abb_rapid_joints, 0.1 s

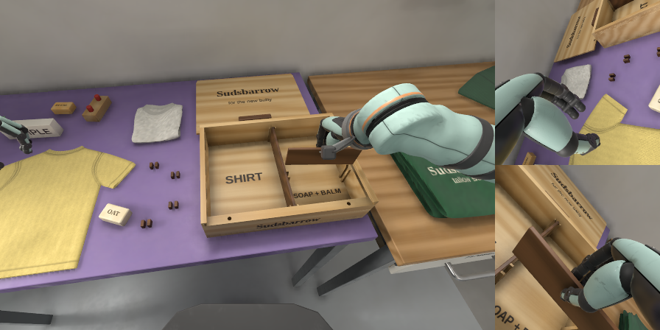R joints 59 62 -44 131 83 -105 98, 464 -164 139, 0 1 -100, 99 14 0, 0, tips 13 30 104, 17 44 105, 2 43 105. L joints -9 85 33 113 127 -84 7, 401 419 203, 0 0 -100, -82 57 0, 31, tips 13 -17 104, 17 -61 105, 4 -61 106. Torso joints 222. Base. Head 0 45. Camera 150 1 516, 59 0 -81, 0 -100 0
T_ROB_R: MoveAbsJ [59.2,62.2,-43.5,130.8,82.7,-105.0,98.0], vmax, fine, tool0;
T_ROB_R: g_MoveTo 0.4;
T_ROB_R: Set_thumb [13.0,30.4,104.1];
T_ROB_R: Set_index [17.2,44.3,104.6];
T_ROB_R: Set_middle [2.1,42.6,105.0];
T_ROB_L: MoveAbsJ [-9.1,84.5,33.2,112.7,126.8,-84.2,7.3], vmax, fine, tool0;
T_ROB_L: g_MoveTo 31.4;
T_ROB_L: Set_thumb [12.5,-17.2,104.2];
T_ROB_L: Set_index [17.2,-61.3,105.4];
T_ROB_L: Set_middle [3.6,-61.1,105.7];
Set_torso [222.2];
Set_base [0.0,0.0,0.0];
Set_head [0.0,45.0];

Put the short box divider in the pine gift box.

T_ROB_R: MoveAbsJ [57.9,63.2,-43.2,130.9,81.8,-104.0,97.5], vmax, fine, tool0;
T_ROB_R: g_MoveTo 0.0;
T_ROB_R: Set_thumb [13.2,48.4,97.1];
T_ROB_R: Set_index [16.7,34.6,100.3];
T_ROB_R: Set_middle [3.9,35.1,100.9];
T_ROB_L: MoveAbsJ [-9.1,84.6,33.1,112.7,126.8,-84.2,7.3], vmax, fine, tool0;
T_ROB_L: g_MoveTo 31.0;
T_ROB_L: Set_thumb [12.5,-17.2,104.0];
T_ROB_L: Set_index [16.9,-61.2,105.7];
T_ROB_L: Set_middle [3.7,-60.4,105.6];
Set_head [0.1,45.0];
